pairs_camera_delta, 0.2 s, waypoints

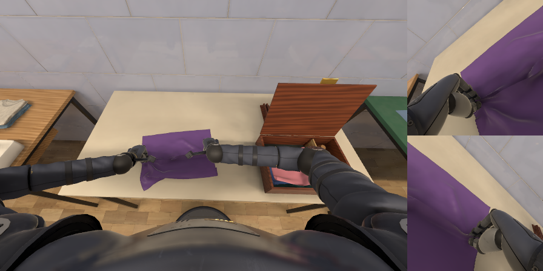R 18 89 764, 0 55 84, -12 -83 54, 0, tips 14 37 125, 20 51 126, 4 52 126, -13 47 122, -28 49 110. L -296 121 742, 0 55 84, 12 83 -54, 0, tips 14 -39 124, 18 -53 126, 4 -50 126, -13 -47 122, -27 -49 110. Base. Head 0 57. Camera 708, 0 -54 -84

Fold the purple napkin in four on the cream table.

R: position x=+1 y=-9 z=-13 thumb thumb_x=+5 thumb_y=+31 thumb_z=-14 index index_x=+0 index_y=-18 index_z=-8 middle middle_x=+1 middle_y=-8 middle_z=-4 ring ring_x=+0 ring_y=+0 ring_z=+0 little little_x=+0 little_y=+0 little_z=+0 | L: position x=+0 y=-11 z=-15 grip=+1 thumb thumb_x=+5 thumb_y=-28 thumb_z=-13 index index_x=+2 index_y=+19 index_z=-7 middle middle_x=+1 middle_y=+8 middle_z=-4 ring ring_x=+0 ring_y=+0 ring_z=+0 little little_x=+0 little_y=+0 little_z=+0 | base forward=+0 left=+0 turn_left=+0.0
